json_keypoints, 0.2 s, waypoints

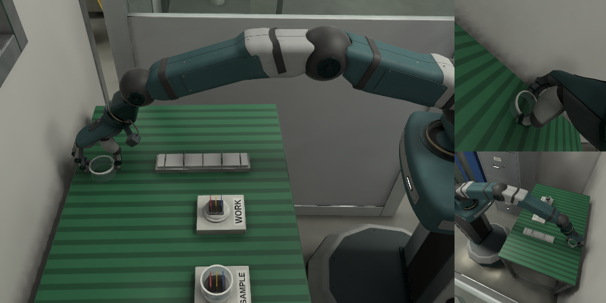R 832 137 26, 0 0 -100, 99 16 0, 49, tips 15 14 124, 25 78 125, 6 77 125. Base. Camera 455 721 713, 10 -70 -71, -99 -16 1
{"arm": {"points": [831.8, 136.7, 146.4, 797.8, 131.1, 26.4, 865.8, 141.9, 26.3], "thumb": [15.4, 13.9, 124.4], "index": [24.7, 78.0, 125.2], "middle": [6.2, 77.4, 125.0]}, "base": [0.0, 0.0, 0.000]}

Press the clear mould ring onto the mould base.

{"arm": {"points": [831.4, 136.7, 161.7, 804.8, 132.3, 41.7, 858.0, 140.8, 41.7], "thumb": [17.4, 43.5, 117.5], "index": [22.9, 61.5, 122.4], "middle": [5.9, 62.8, 121.1]}}
